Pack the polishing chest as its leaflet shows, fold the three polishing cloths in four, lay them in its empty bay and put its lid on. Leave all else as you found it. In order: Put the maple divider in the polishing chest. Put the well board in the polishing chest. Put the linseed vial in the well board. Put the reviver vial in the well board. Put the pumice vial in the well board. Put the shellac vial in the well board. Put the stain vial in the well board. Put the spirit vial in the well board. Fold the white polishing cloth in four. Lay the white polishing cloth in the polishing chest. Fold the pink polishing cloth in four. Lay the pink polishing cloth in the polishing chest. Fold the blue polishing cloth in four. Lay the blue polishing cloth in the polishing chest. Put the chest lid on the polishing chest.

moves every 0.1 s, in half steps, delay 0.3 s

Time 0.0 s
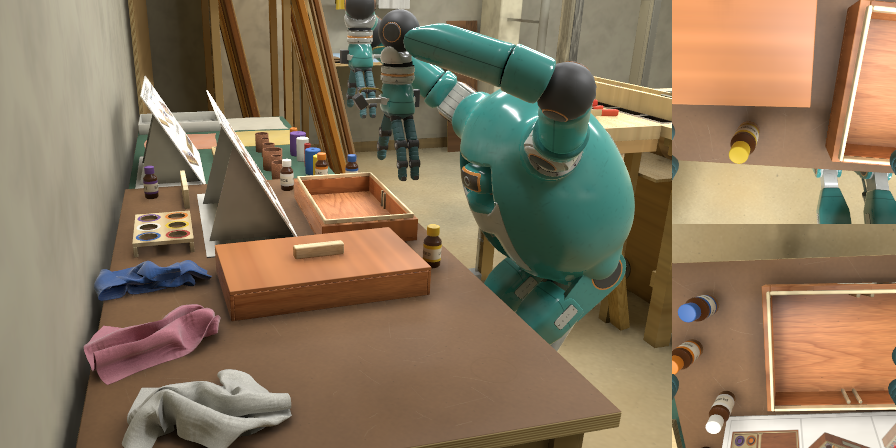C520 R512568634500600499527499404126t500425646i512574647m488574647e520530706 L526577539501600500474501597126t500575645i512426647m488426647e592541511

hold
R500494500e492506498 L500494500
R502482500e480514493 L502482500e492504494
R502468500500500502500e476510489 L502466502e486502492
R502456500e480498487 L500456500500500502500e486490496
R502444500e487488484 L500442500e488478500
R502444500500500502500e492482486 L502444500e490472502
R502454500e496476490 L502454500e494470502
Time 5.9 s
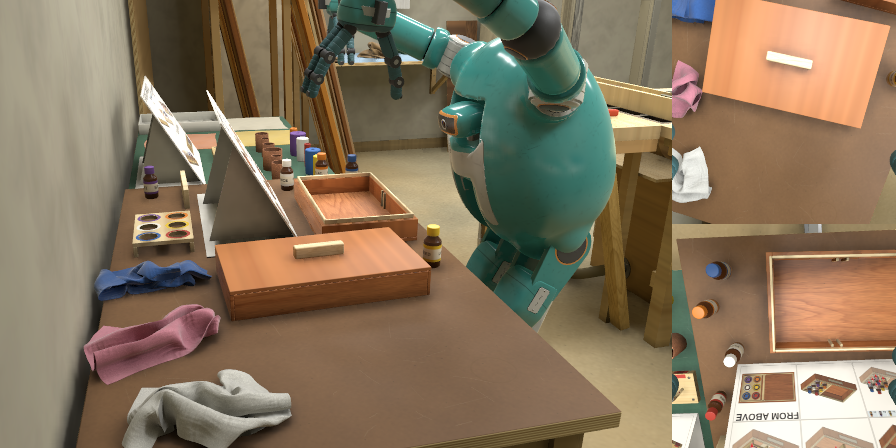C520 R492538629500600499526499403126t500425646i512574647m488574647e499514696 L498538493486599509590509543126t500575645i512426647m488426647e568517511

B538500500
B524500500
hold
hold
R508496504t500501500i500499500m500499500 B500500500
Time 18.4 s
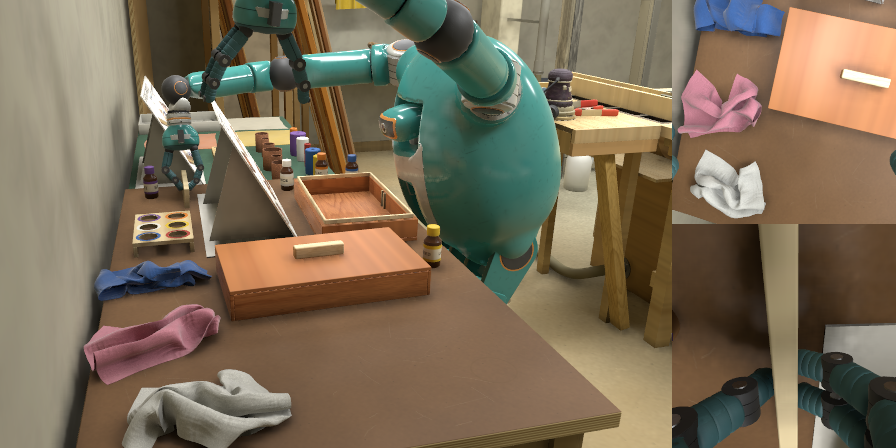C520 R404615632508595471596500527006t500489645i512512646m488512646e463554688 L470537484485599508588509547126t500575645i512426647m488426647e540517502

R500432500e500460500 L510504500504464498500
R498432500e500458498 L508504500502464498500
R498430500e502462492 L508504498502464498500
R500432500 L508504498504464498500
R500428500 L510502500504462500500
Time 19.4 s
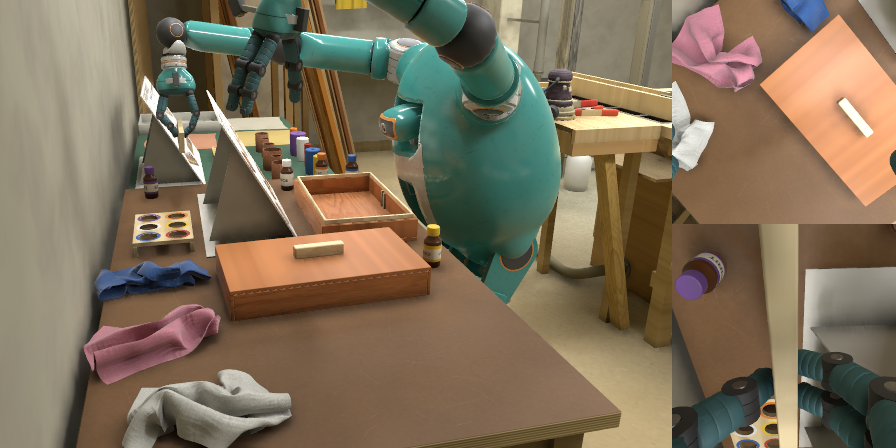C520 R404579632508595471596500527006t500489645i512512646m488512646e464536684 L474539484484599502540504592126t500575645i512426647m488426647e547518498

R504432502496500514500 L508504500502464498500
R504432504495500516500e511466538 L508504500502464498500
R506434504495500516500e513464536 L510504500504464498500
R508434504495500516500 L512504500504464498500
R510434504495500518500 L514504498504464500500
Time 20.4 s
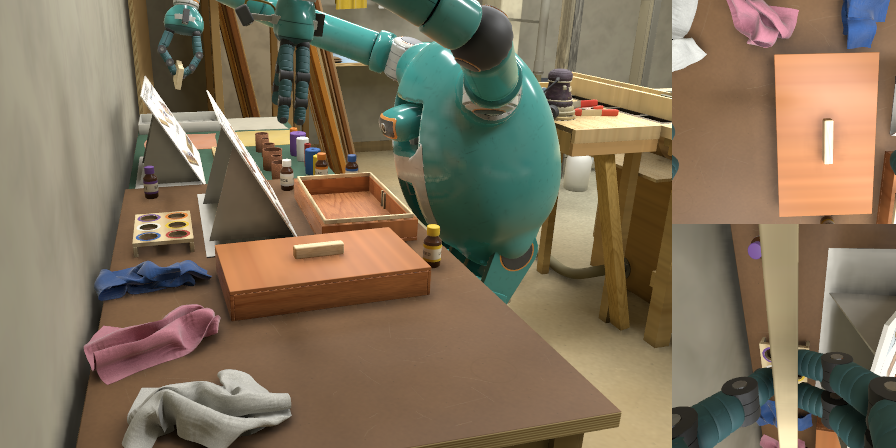C520 R407544634488593465594522527006t500489645i512512646m488512646e469520698 L480542484487599498471498596126t500575645i512426647m488426647e553519496

R561496522502500490500e516496545 L516506499506464498500
R559498522502500492500e518494545 L516506499504464498500
R555500520502500492500e517498539 L516506499504464498500
R549502516500508492500e517500537 L516504501506464498500
R542506513500518496500 L516504499506464498500
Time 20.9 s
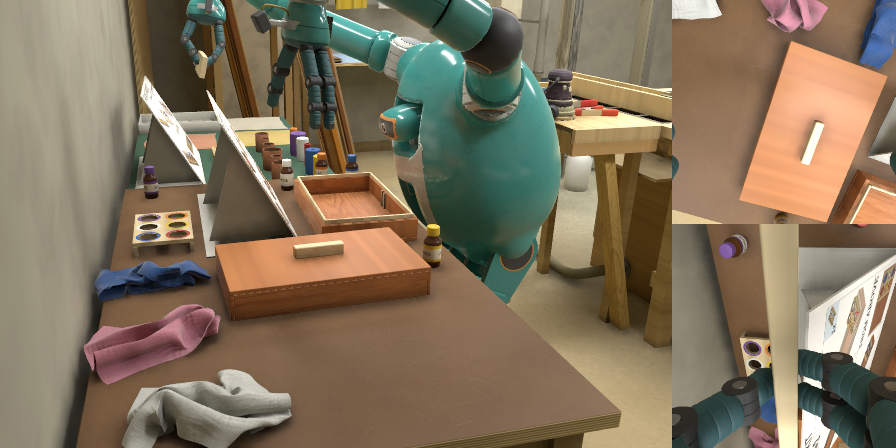C520 R422541639492594466595517526006t500489645i512512646m488512646e473520710 L485543484489599500441494581126t500575645i512426647m488426647e557520494

R532510511500524496500 L516506499506464498500
R526510507498528498500 L516504499504464500500
R524512505498528498500 L516504499504464498500
R524512505500528498500 L518506499506464498500
R524510505500528498500 L516506499506464498500e520498499
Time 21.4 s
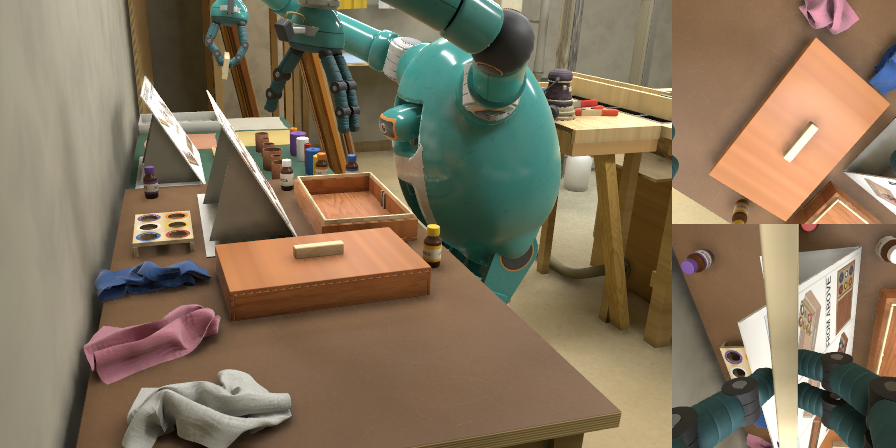C520 R433543643491594467598513513006t500489645i512512646m488512646e477520719 L489544484491600501417492555126t500575645i512426647m488426647e561520493

R524510505498528498500 L516506499506464498500e516496499
R524512507498526498500 L516504501508464500500e520496499
R524512507500526498500 L514506500510464502500e520502497
R524510507500528498500 L512504500512466502500e518504497
R524512505498528498500 L514504498512466500500e518500499
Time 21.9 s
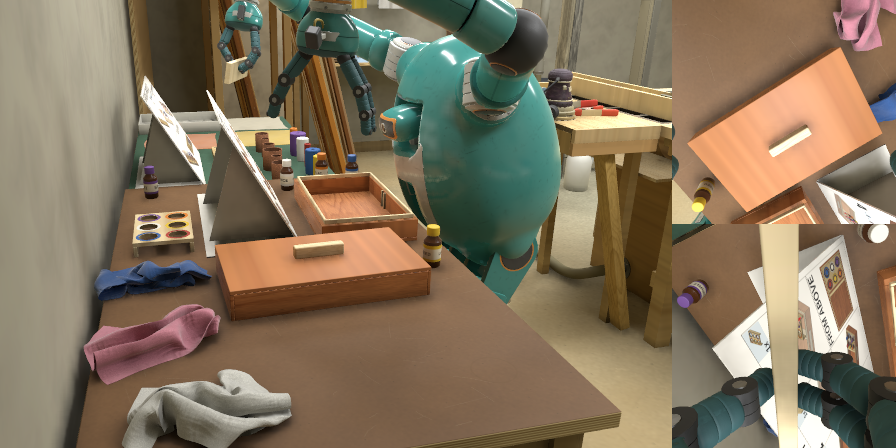C520 R440546645484594470598512486006t500489645i512512646m488512646e481519725 L494546483492600503403491524126t500575645i512426647m488426647e566520493

R524512505498528498500 L514504500510464500500e522500499
R524512507500528498500 L514506500510464502500
R524510505500528498500 L514506500512466502500
R524512505500528498500 L514506498512466500500
R524512505498528498500 L512504500510466502500
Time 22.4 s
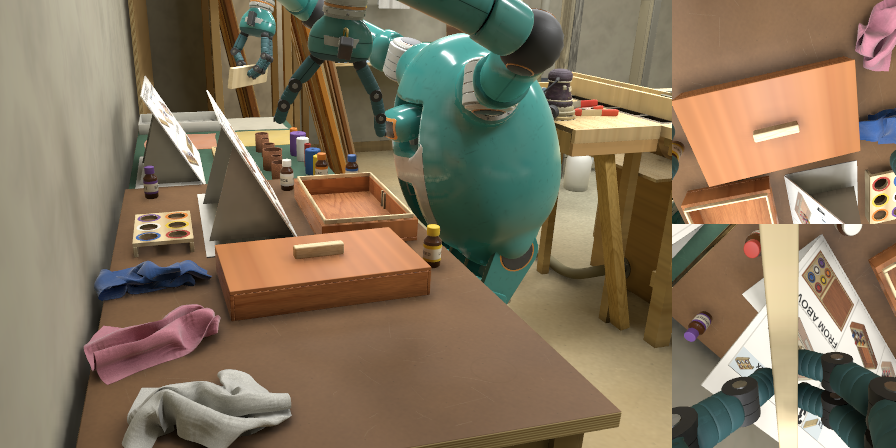C520 R446549647478594474591510461006t500489645i512512646m488512646e484518729 L497547484488599509401489489126t500575645i512426647m488426647e572520492

R524512507498528498500 L514504500510466502500
R524510507500526498500e508492504 L514504502512464502500
R524510505500526498500e508490504 L514506500512464500500
R524512505498528498500e506492500 L514506500510466500500
R524512505498528498500e504496502 L514506500510466502500
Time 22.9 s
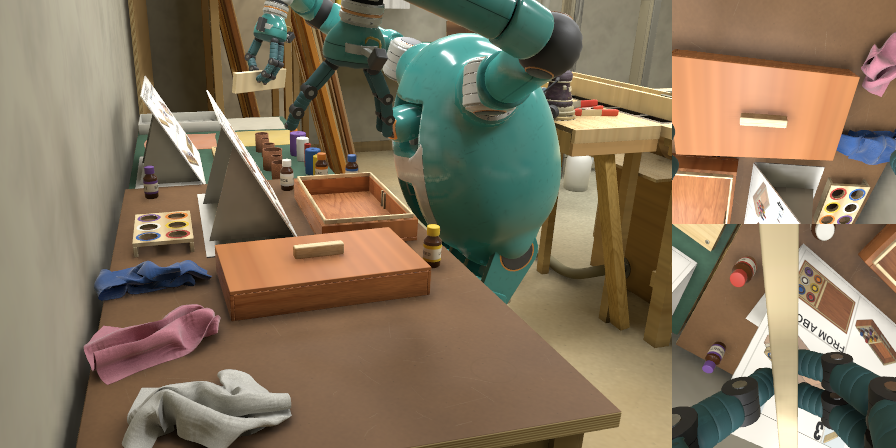C520 R453553649474594480577508436006t500489645i512512646m488512646e486517731 L501548484482597514412490453126t500575645i512426647m488426647e579521492

R524512505500528498500e500496498 L514506500512464502500
R524510505500528498500e502492498 L514504500512466502500
R524512505500528498500 L514504500510466500500
R522510505498526498500 L514504500510466500500
R518508505498522498500 L512504500510472502500
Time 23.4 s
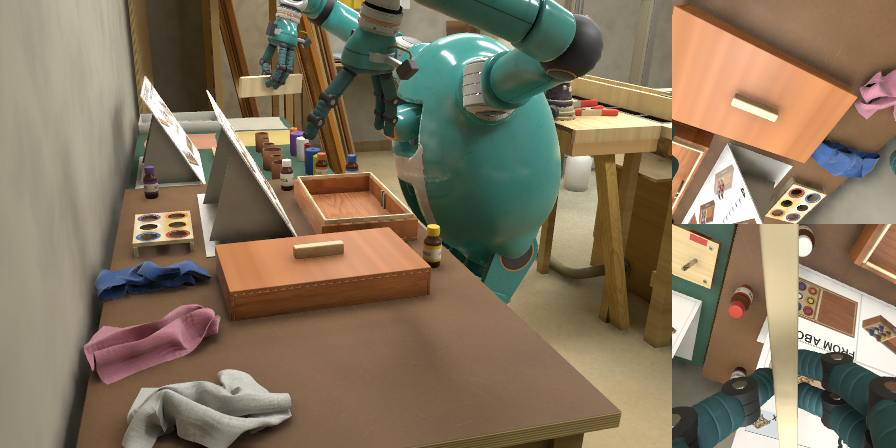C520 R459556650471595486559507420006t500489645i512512646m488512646e487516731 L504550484476596517430495429126t500575645i512426647m488426647e587522493

R512506504500516498500 L508502500506480502500
R508504502 L504500500504490500500
R502502500500502500500 L500500500
hold
Rt500521489i500481491
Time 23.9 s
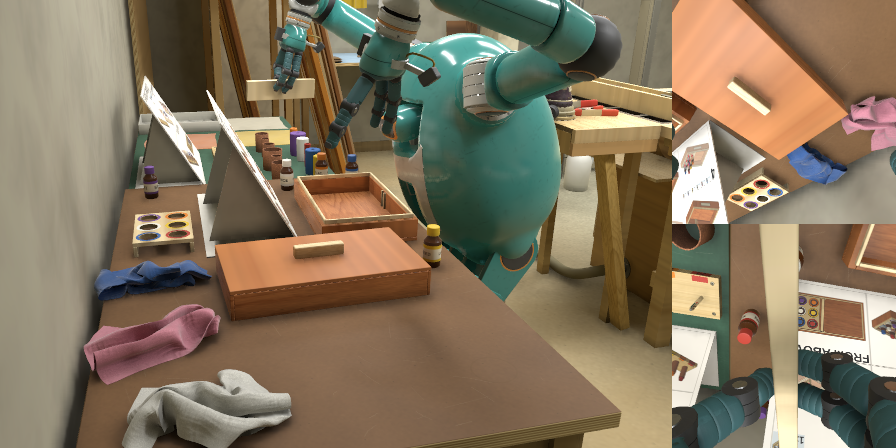C520 R464558652470595492542505410006t500489645i512512646m488512646e487515730 L507551484470594517450500413126t500575645i512426647m488426647e592522494

hold
B499503495
B496507487
B493512477
B491517468
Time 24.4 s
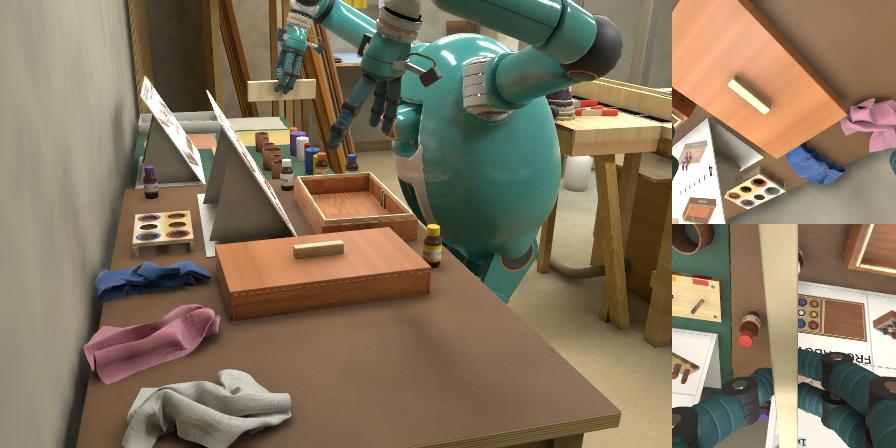C520 R464558652470595492542505409006t500489645i512512646m488512646e488515730 L507551485471594518450500413126t500575645i512426647m488426647e592522493

B489522459
B486526451
B485529445
B484532439
B483535435
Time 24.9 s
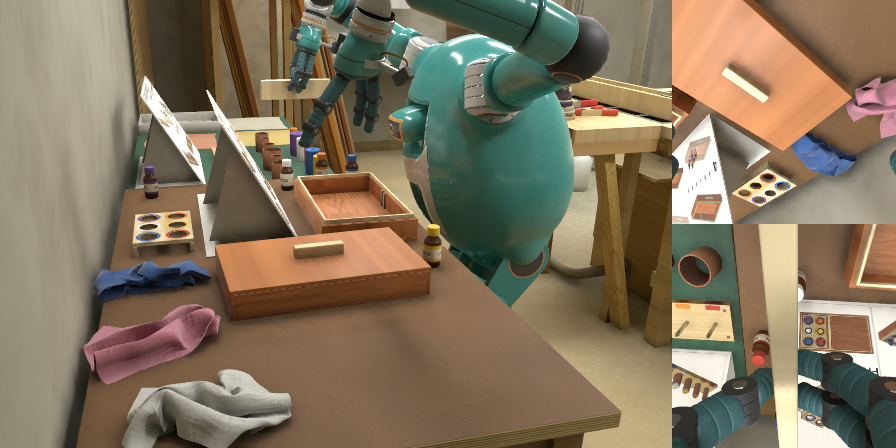C520 R475558657469595496529505405006t500489645i512512646m488512646e509515732 L496551486473594521439500421126t500575645i512426647m488426647e581522483

B482537431
B481538430
B481538429
B482538429
B482537431
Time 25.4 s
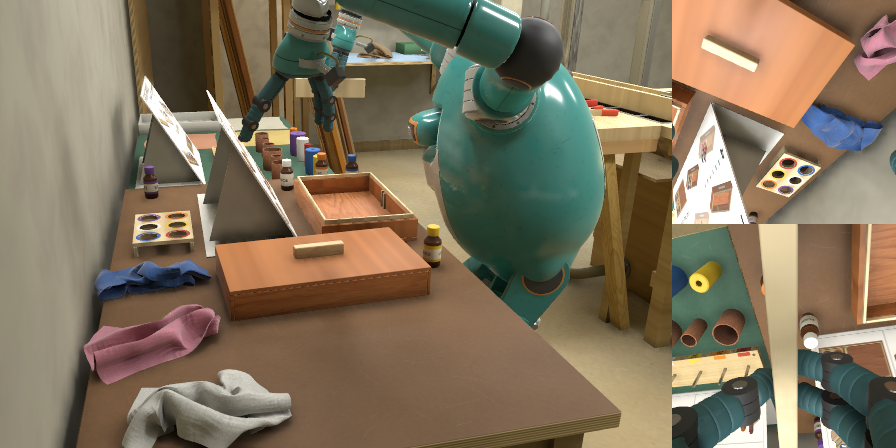C520 R498558663469595503505505400006t500489645i512512646m488512646e550515728 L476551492479594527421501438126t500575645i512426647m488426647e558522469

B483535435
B484532439
B485529444
B487526451
B489522459
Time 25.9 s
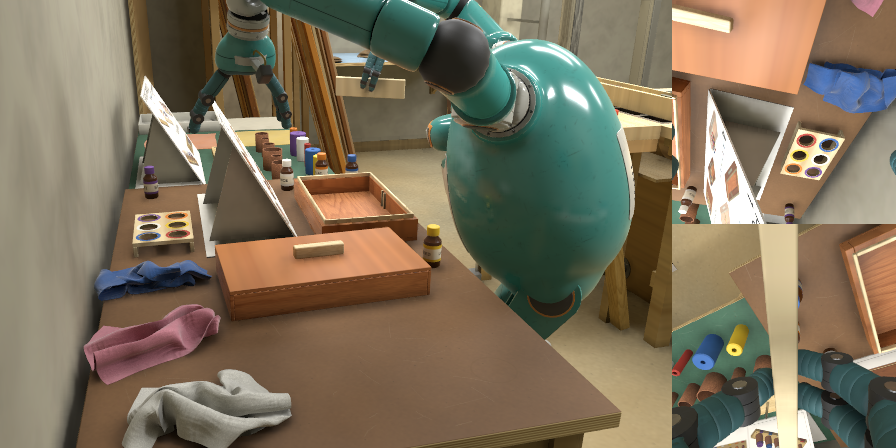C520 R523558663471595511480505402006t500489645i512512646m488512646e589515713 L458551503487594532408501460126t500575645i512426647m488426647e531522460

B491517467
B493512476
B495507486
B498503495
hold
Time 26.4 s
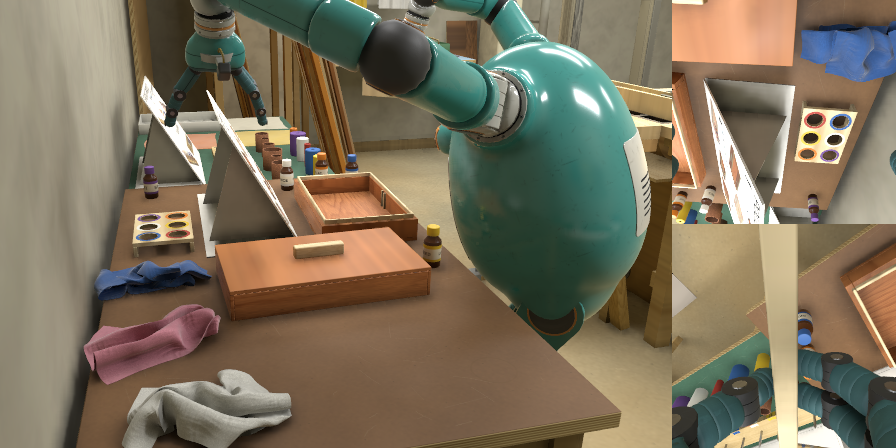C520 R537558661473595515466505406006t500489645i512512646m488512646e609515700 L449551512492594533403501474126t500575645i512426647m488426647e515522459

hold
hold
hold
hold
hold
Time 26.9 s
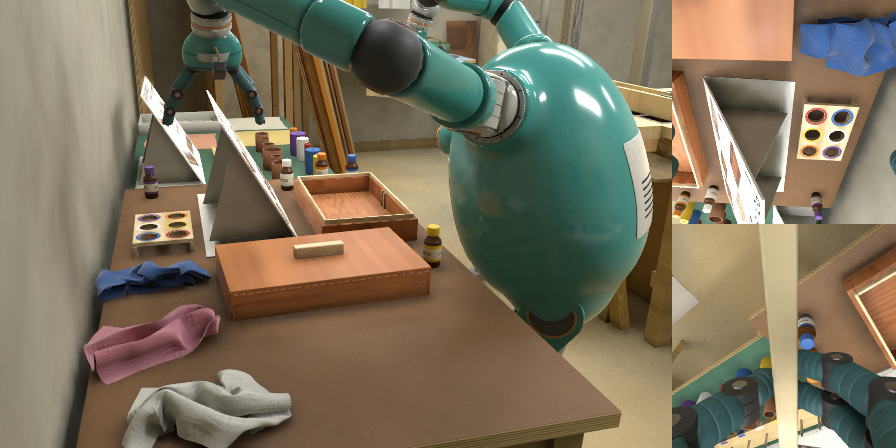C520 R537558661473595516465505407006t500489645i512512646m488512646e610515699 L448551513492594533403501475126t500575645i512426647m488426647e515522459

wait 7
L498502500
L488508504
L476514509498500500500
L461524515
L451532518496500500500
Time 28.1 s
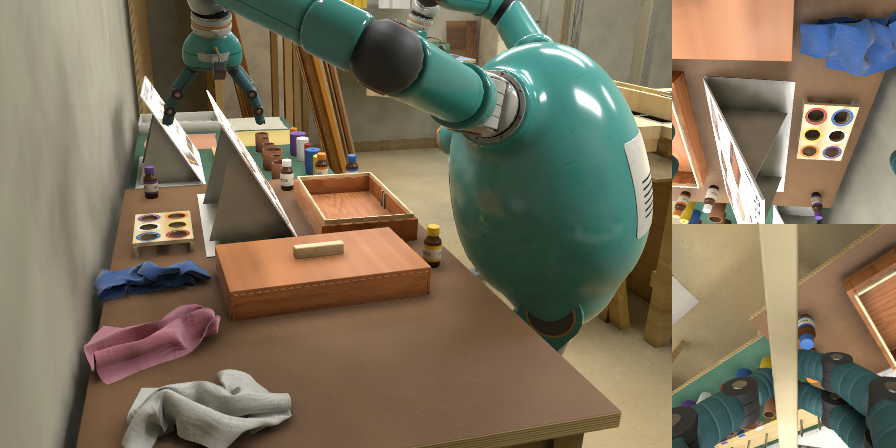C520 R538558661473595516465505407006t500489645i512512646m488512646e610515699 L447551513492594533403500475126t500575645i512426647m488426647e514522459

L445534520
L445534520496500500500
L447534520
L447534520496498500500
L449534520
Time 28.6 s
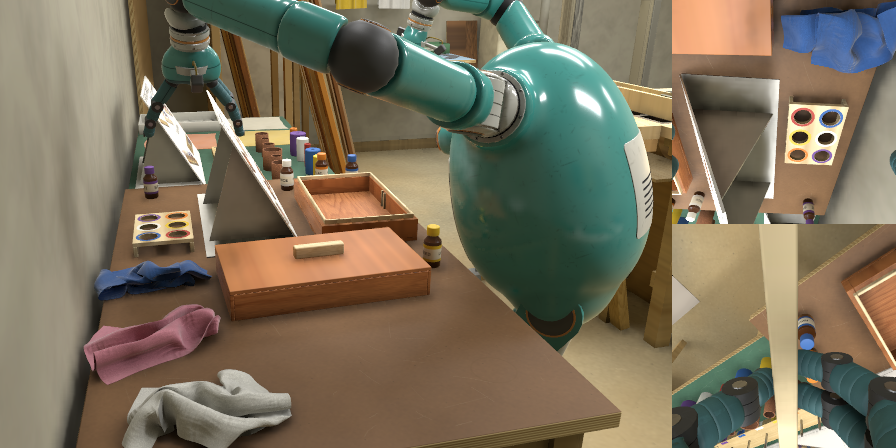C520 R537558661473595516465505407006t500489645i512512646m488512646e610515699 L436558517492595531403501475126t500575645i512426647m488426647e504523466

L453536522496500502500
Rt500520490m500481491 L461540525
L469544529
L477550531
L483554535
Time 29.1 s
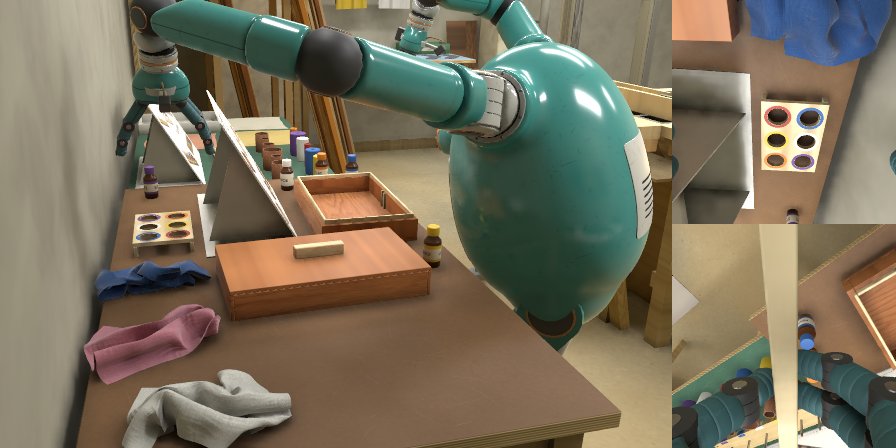C520 R537558661473595516465505407006t500489645i512512646m488512646e610515699 L423568523493596528403500475126t500575645i512426647m488426647e493527476

L487554536
L489554538e485510519
L491554536
L489552538
L489554536
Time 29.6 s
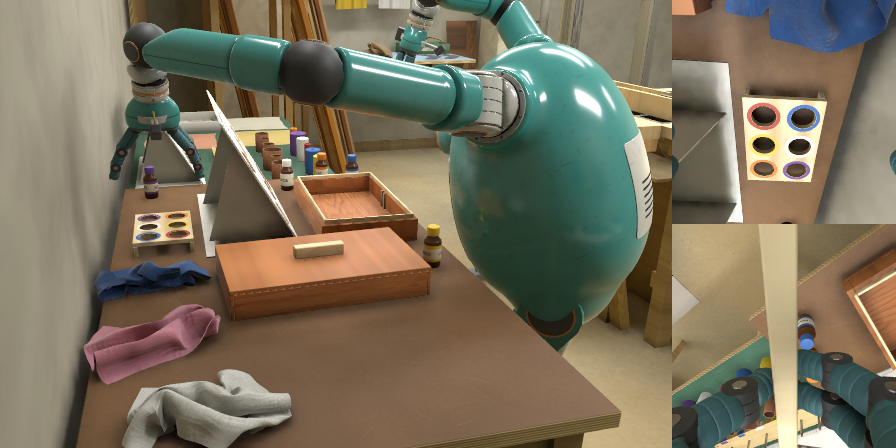C520 R537558661473595516465505407006t500488645i512512646m488511646e610515699 L417582532493596528403500475126t500575645i512426647m488426647e488531482

L489556536
L489554536
L489552534
L491542530
L493530520
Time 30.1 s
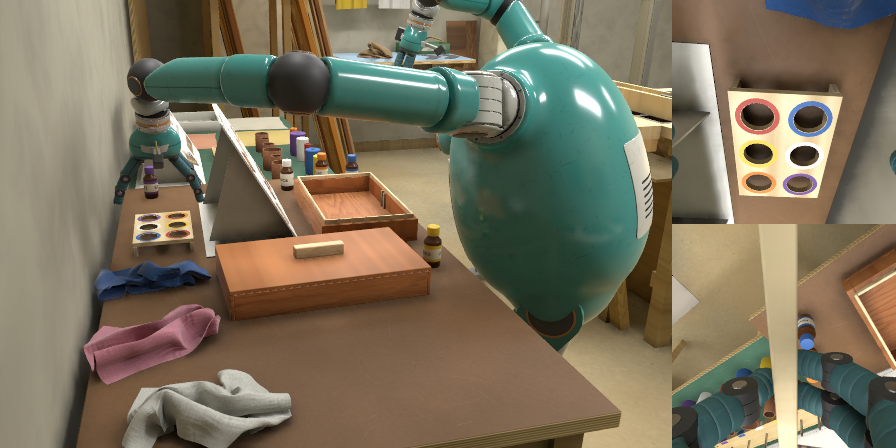C520 R537558661473595516465505407006t500488645i512512646m488511646e610515699 L414597542493596528403500475126t500575645i512426647m488426647e483537489

L496514510
hold
L500500500
hold
hold
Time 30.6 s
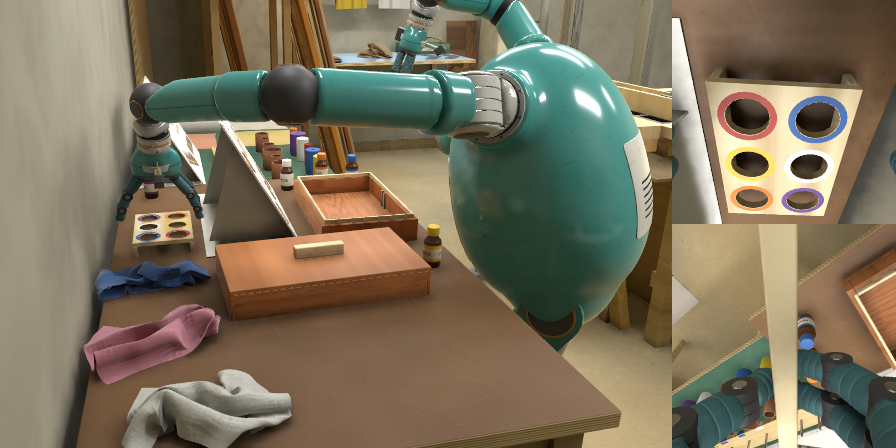C520 R537558661473595516465505407006t500488645i512512646m488511646e610515699 L413606548493596529403500474126t500575645i512426647m488426647e481540493

L500506502
L500512504
L500522506
L498526508
L498530508498500500500
L498528510
L498528510
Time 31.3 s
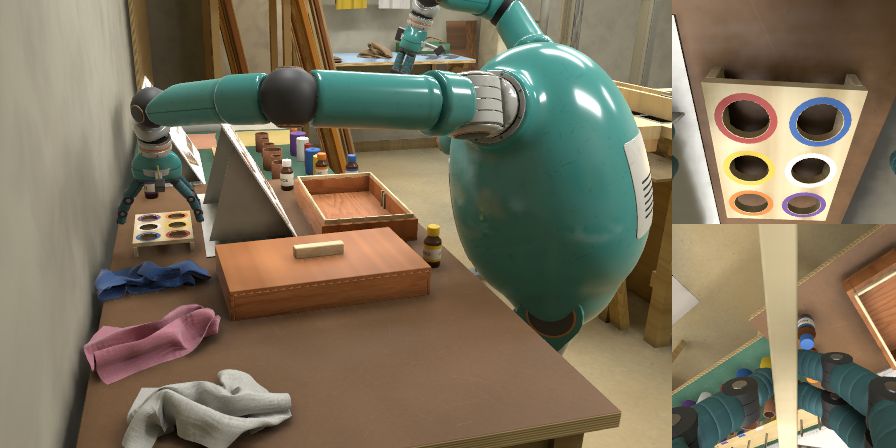C520 R537558661473595516465505407006t500488645i512512646m488511646e610515699 L412609549493596529403500474126t500575645i512426647m488426647e480542494

L500528508500502500500
L500524506
L498516504
hold
hold
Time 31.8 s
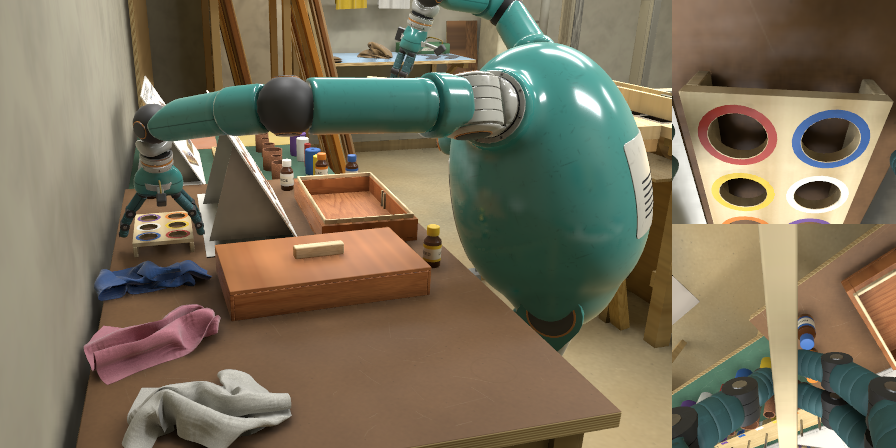C520 R537558661473595516465505407006t500488645i512512646m488511646e610515699 L412618551493596528403500475126t500575645i512426647m488426647e479546497

hold
L500502500t500492500i500509500m500509500
Lt500488500i500512500m500512500
Lt500489500i500511500m500511500
Lt500491499i500511499m500511499
Lt500498502i500502501m500502501
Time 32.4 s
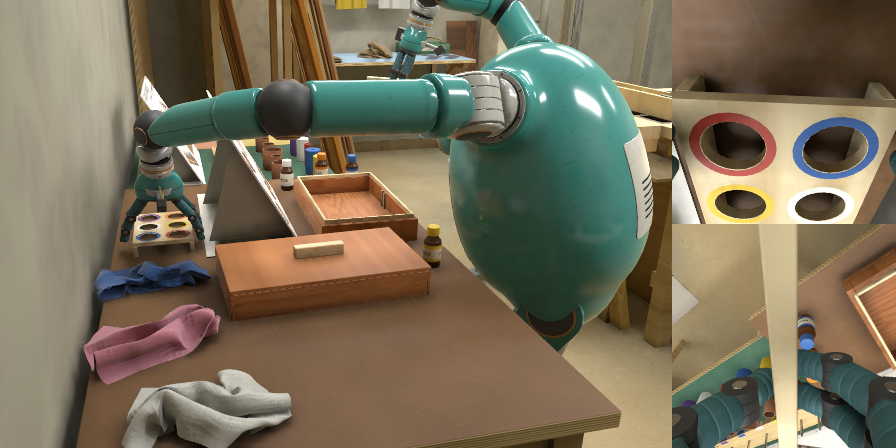C520 R537558661473595516465505407006t500488645i512512646m488511646e610515699 L412619552493596528403500475123t500571646i512431647m488431647e479546497

Lt500487504i500509503m500509503
Lt500476505i500516504m500516504
Lt500474504i500519503m500519503
Lt500473502i500522502m500522502
L500500500
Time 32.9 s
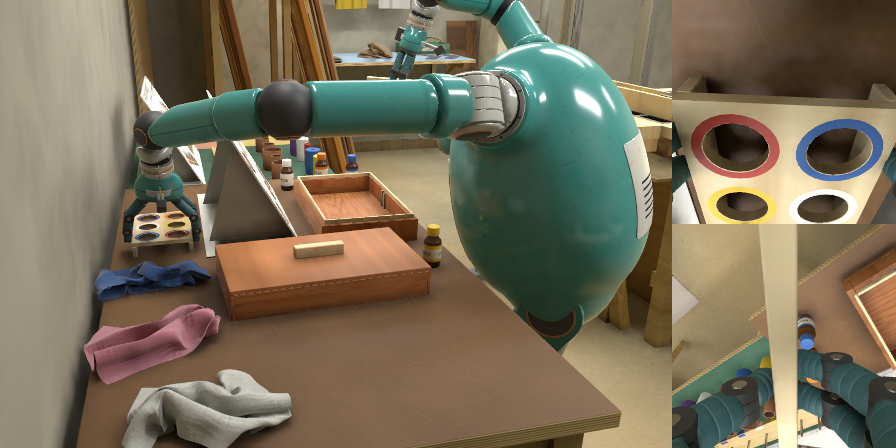C520 R537558661473595516465505407006t500488645i512512646m488511646e610515699 L412619552493596528403500475113t500566646i512436647m488436647e479546497

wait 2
L502490498
L502478496
L502462494
L502454492
L502448492
L502450492
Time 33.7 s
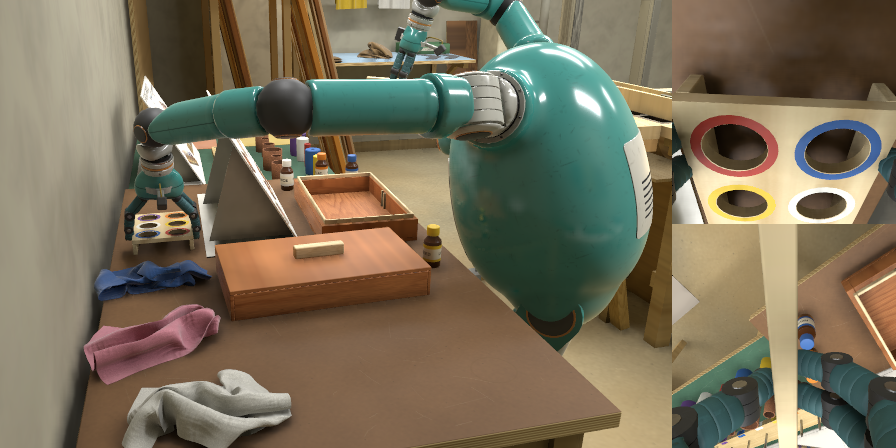C520 R537558661473595516465505407006t500488645i512512646m488511646e610515699 L412616551493596528403500475111t500565646i512437647m488437647e479544496

L502450490
L502452490
L502452492
L502454492
L502460494502500500500
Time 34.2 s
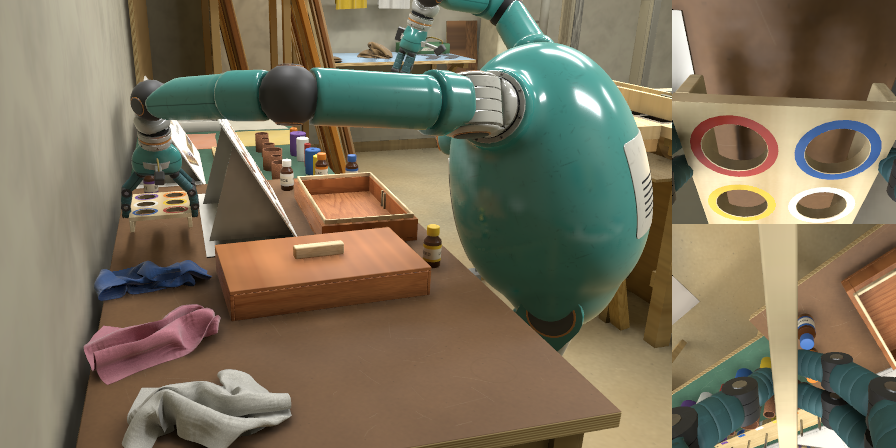C520 R537558661473595516465505407006t500488645i512512646m488511646e610515699 L413602549493596528403500475111t500565646i512437647m488437647e481538493

L502472496
L500486496
hold
L500500500
hold
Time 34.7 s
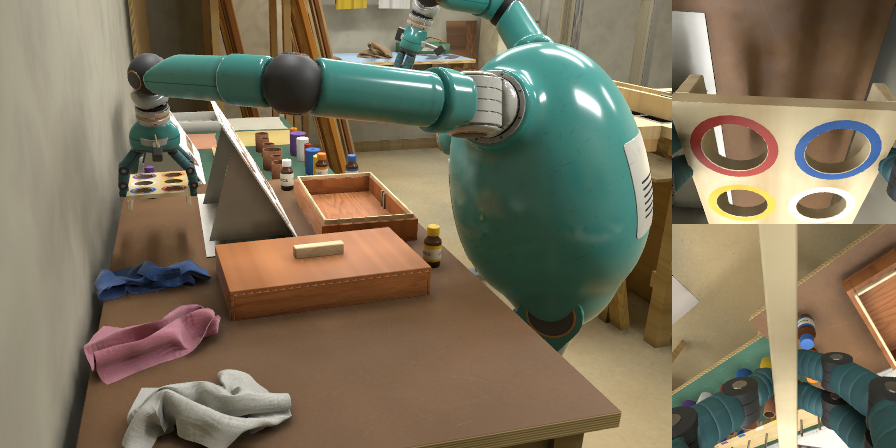C520 R537558661473595516465505407006t500488645i512512646m488511646e610515699 L413592547493596528403500475111t500565646i512437647m488437647e482535492

L502498498
L506496486
L511494470500502500500
L520492449500504500500
L526488435500506500500
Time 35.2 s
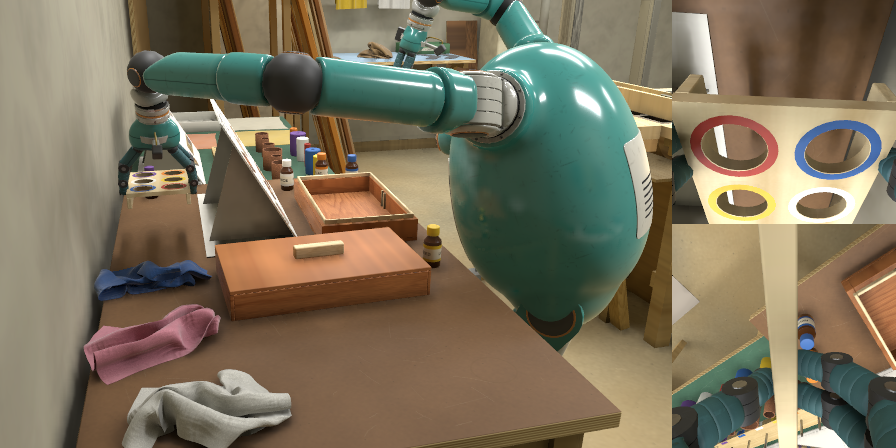C520 R537558661473595516465505407006t500488645i512512646m488511646e610515699 L414592546493596528403500475111t500565646i512437647m488437647e483535491

L529486429500506500500
L529488429500506500500
L527488429500506500500
L527488429500506498500
L528486431500506498500
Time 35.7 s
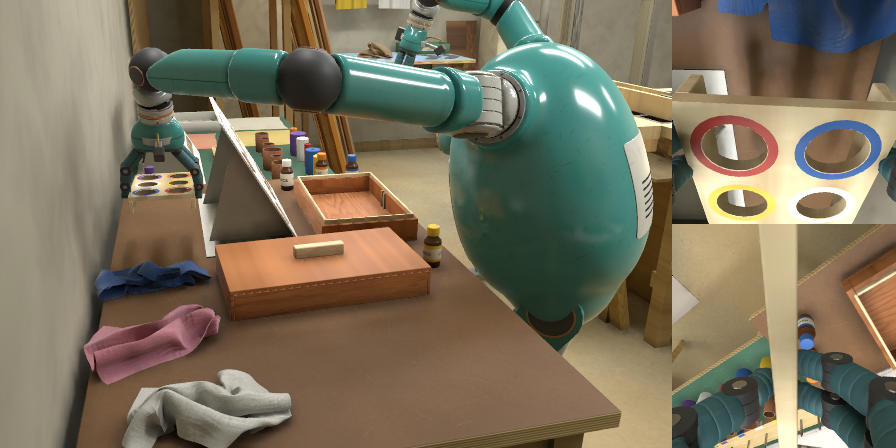C520 R537558661473595516465505407006t500488645i512512646m488511646e610515699 L420589529493596528402499480111t500565646i512437647m488437647e491532478

L529488429500504500500
L528488431500506500500
L530486433500506500500
L536488439500506498500
L542490445500508498500
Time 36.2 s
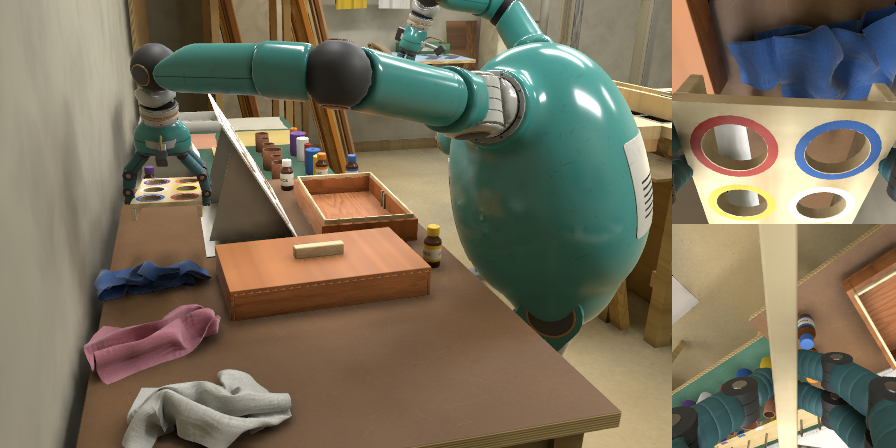C520 R537558661473595516465505407006t500488645i512512646m488511646e610515699 L428585510495596529401499485111t500565646i512437647m488437647e501528467

L550492456500518500500
L559492468500526500500
L567492478500530500500
L573494483500532498500e549488474
L575494485500532498500
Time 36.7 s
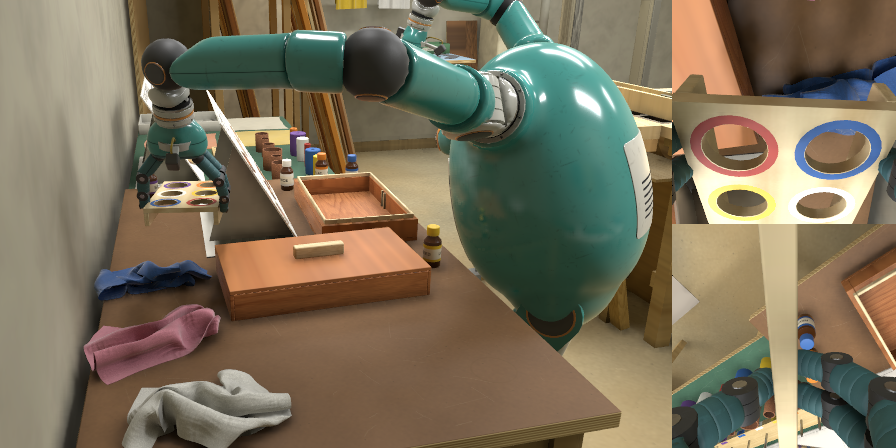C520 R537558661473595516465505407006t500488645i512512646m488511646e610515699 L440583497499596529400500499111t500565646i512437647m488437647e513524459

L572494489502530500500
L568498492500530498500
L562496500500532498500
L554496508500532500500
L545496516500532500500
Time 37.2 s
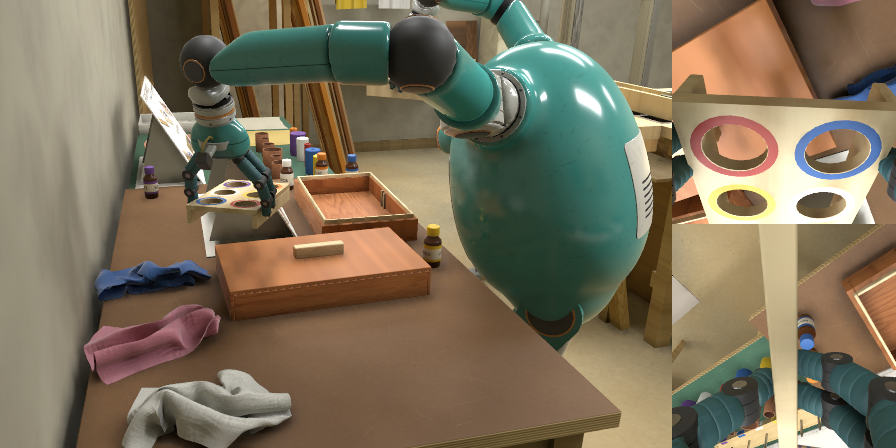C520 R537558661473595516465505407006t500488645i512512646m488511646e610515699 L460581493508596528404500528111t500565646i512437647m488437647e527520453

L539498523500534498500
L533500531502534498500
L533500533502532500500
L533500531500532500500
L533498531500532500500e494508500
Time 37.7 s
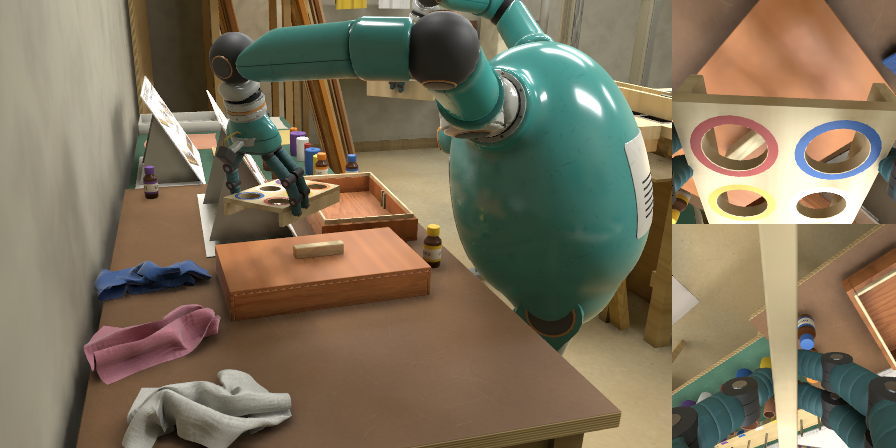C520 R537558661473595516465505407006t500488645i512512646m488511646e610515699 L472581498516596524417500556111t500565646i512437647m488437647e531519452

L533498533500534498500
L533500533500534498500
L533500531502532500500
L527500525502526500500
L519500517500518498500
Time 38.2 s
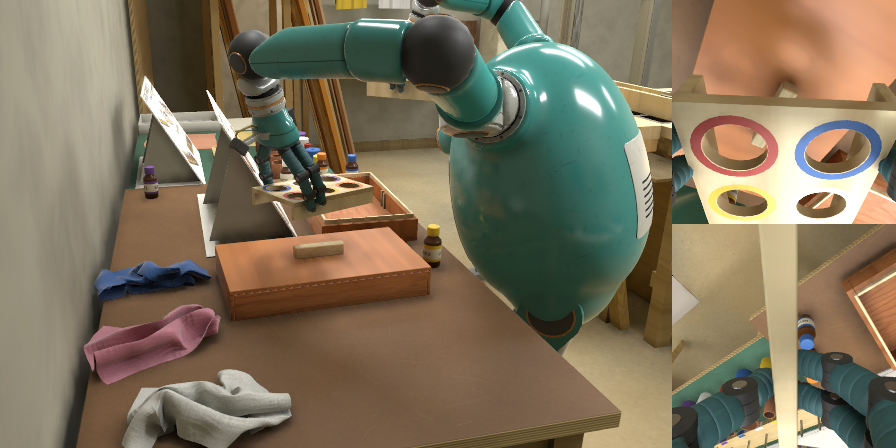C520 R537558661473595516465505407006t500488645i512512646m488511646e610515699 L482581506523596517439501579111t500565646i512437647m488437647e529520452

L510500508
L504498504500502500500
L500498500
hold
hold
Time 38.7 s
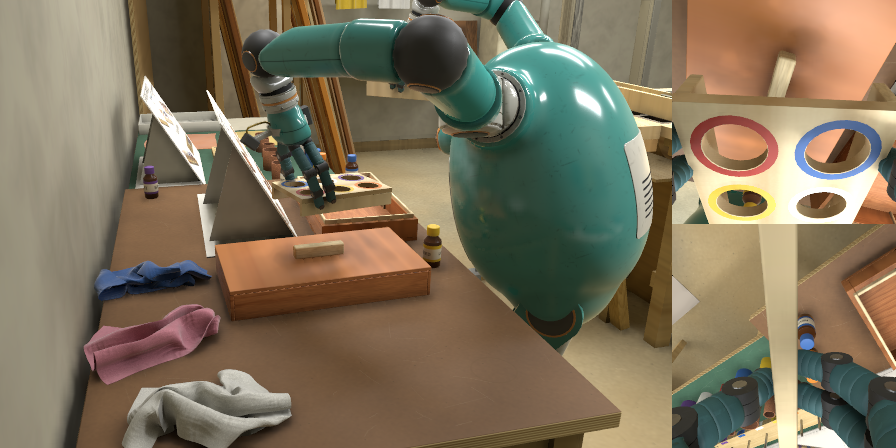C520 R537558661473595516465505407006t500488645i512512646m488511646e610515699 L486581510525596514451501587111t500565646i512437647m488437647e528521452

L500500500 B500498504
B501494510
B501489517
B501484524
B502480531
B502477537
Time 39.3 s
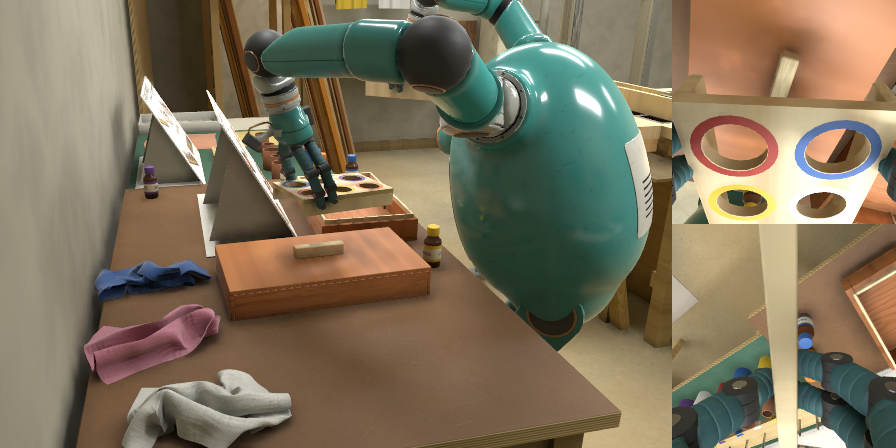C520 R536558661473595515467505406006t500488645i512512646m488511646e608515702 L489581509525596515448500585111t500565646i512437647m488437647e532521453

B503474542
B503471547
B504468552
B504466555
B504465557
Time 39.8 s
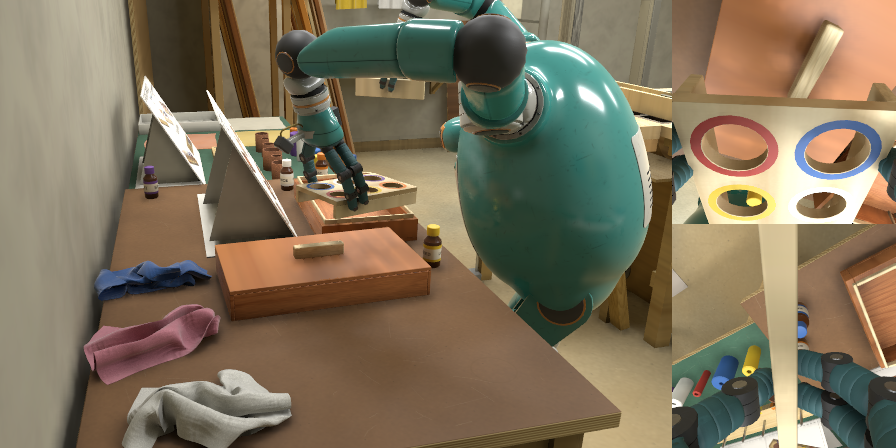C520 R529558663471595511479505402006t500488645i512512646m488511646e593515714 L501581506523596518438500578111t500565646i512437647m488437647e554521457

B504463560
B505462561
B505462561
B505463560
B504464558
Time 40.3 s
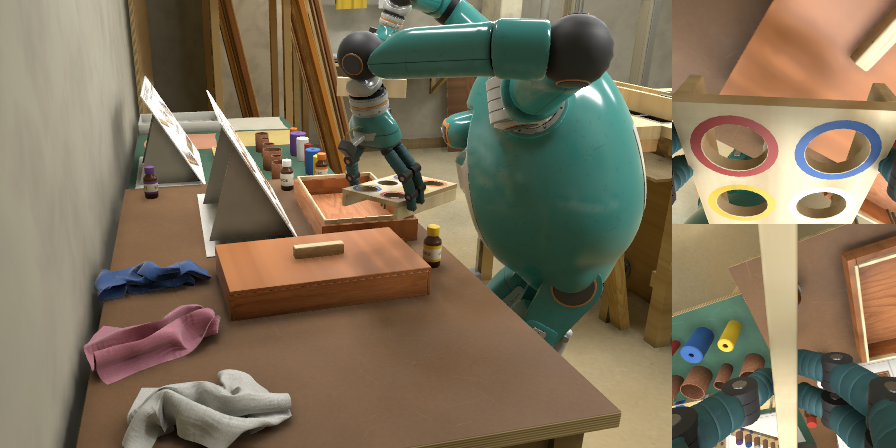C520 R516558664469595504503505400006t500488645i512512646m488511646e568515728 L526581505518596523421500561111t500565646i512437647m488437647e587521468

B504466556
B504468553
B503470549
B503473544
B502476539
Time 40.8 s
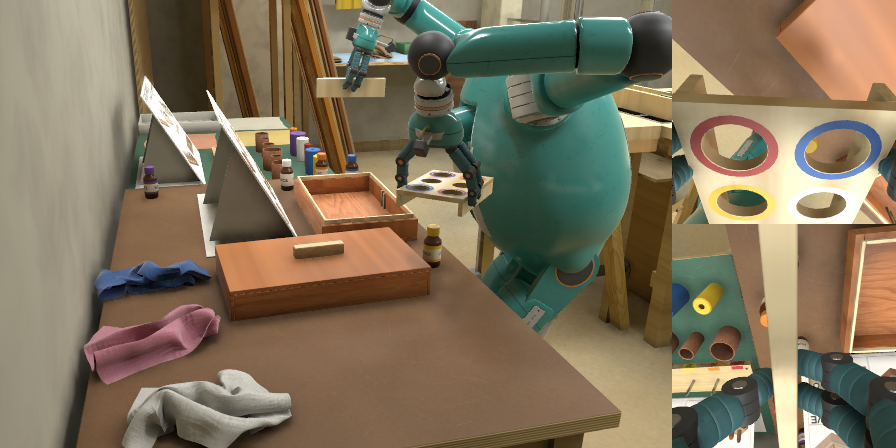C520 R504558663469595498523505403006t500488645i512512646m488511646e541515736 L546581509513596526410500544111t500565646i512437647m488437647e615521486

B502480533
B502483526
B501487520
B500492513
B500497506
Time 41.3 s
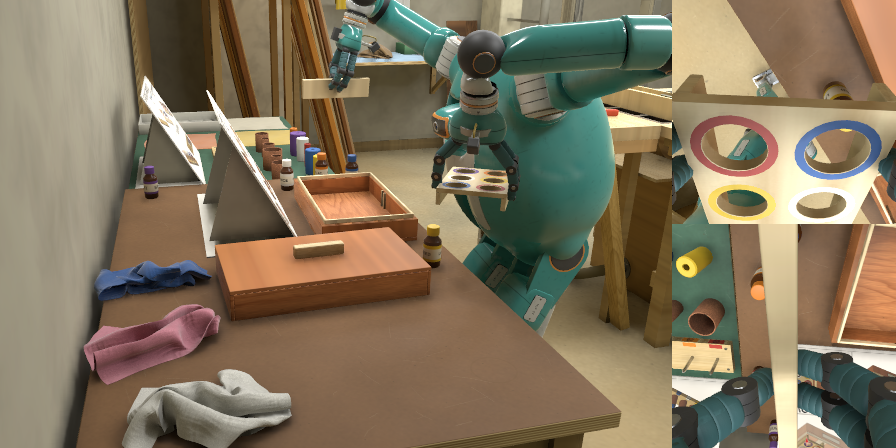C520 R496558660470595493538505408006t500488645i512512646m488511646e523515738 L561581515509596527404500530111t500565646i512437647m488437647e631521501

hold
hold
hold
hold
hold
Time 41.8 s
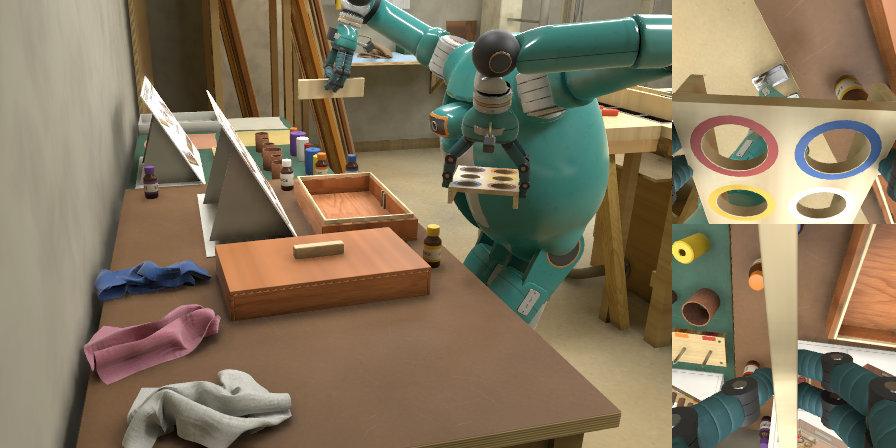C520 R494558659470595492540505409006t500488645i512512646m488511646e520515738 L563581516508596528404500527111t500565646i512437647m488437647e633521504

hold
R503508484500502500500
R507516464
R512526444498504500500
R512532430498506500500
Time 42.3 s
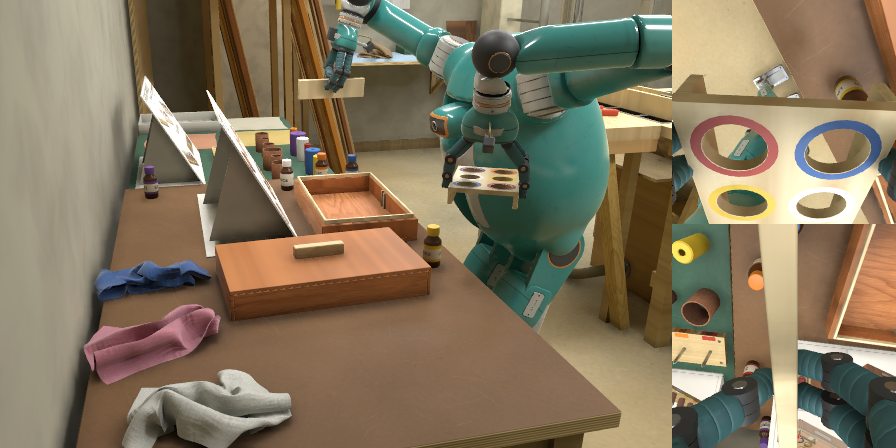C520 R494558659470595492540505408006t500488645i512511646m488511646e519515737 L563581516508596528404500527111t500565646i512437647m488437647e633521504

R515536424498508498500
R515536422496508500500e459500422
R515536424496508500500e465500421
R517536425498506500500e467504419
R515536422496506500500e471510417
